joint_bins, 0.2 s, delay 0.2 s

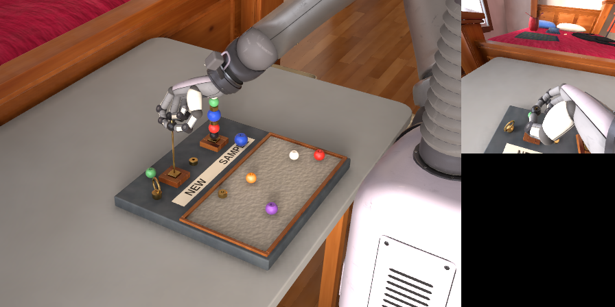R joints 145 40 1 105 46 -14 -49, 537 -198 124, 3 65 -76, 98 -17 -11, 6, tips 15 26 90, 15 51 92, 6 37 54, -9 35 49. Torso joints 626. Base. Camera -45 527 713, 44 -70 -57, -84 -54 1

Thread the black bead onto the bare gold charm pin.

104 141 147 121 124 136 117 0 128 128 128 128 128 128 128 128 128 128 128 128 128 128 128 128
